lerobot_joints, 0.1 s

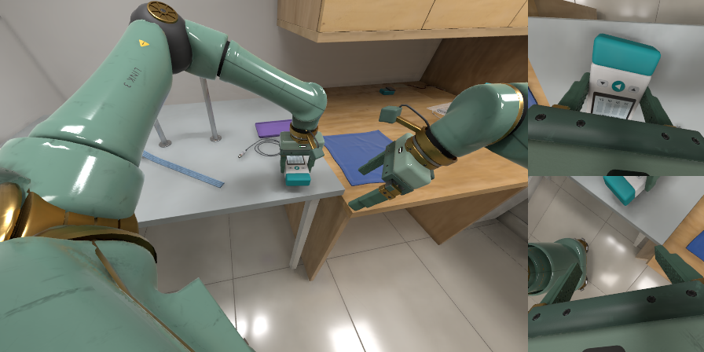R joints 109 8 -85 76 -97 88 -64, 543 90 125, -12 45 -89, 97 24 0, 110. L joints -44 140 44 98 128 -75 111, 568 275 45, 5 5 -100, -70 72 1, 70. Torso joints 186. Camera 198 57 421, 52 49 -70, 69 -72 0
{"right_j1.pos": 108.9, "right_j2.pos": 8.1, "right_j3.pos": -85.4, "right_j4.pos": 75.6, "right_j5.pos": -97.3, "right_j6.pos": 87.7, "right_j7.pos": -63.7, "right_grip.pos": 100, "left_j1.pos": -44.1, "left_j2.pos": 140.3, "left_j3.pos": 44.5, "left_j4.pos": 97.7, "left_j5.pos": 127.9, "left_j6.pos": -75.4, "left_j7.pos": 110.9, "left_grip.pos": 63, "t1.pos": 185.9}

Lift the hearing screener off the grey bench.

{"right_j1.pos": 106.9, "right_j2.pos": 8.8, "right_j3.pos": -84.4, "right_j4.pos": 77.1, "right_j5.pos": -99.3, "right_j6.pos": 83.2, "right_j7.pos": -55.7, "right_grip.pos": 100, "left_j1.pos": -48.2, "left_j2.pos": 141.6, "left_j3.pos": 48.0, "left_j4.pos": 94.6, "left_j5.pos": 126.7, "left_j6.pos": -77.3, "left_j7.pos": 118.7, "left_grip.pos": 55, "t1.pos": 185.6}
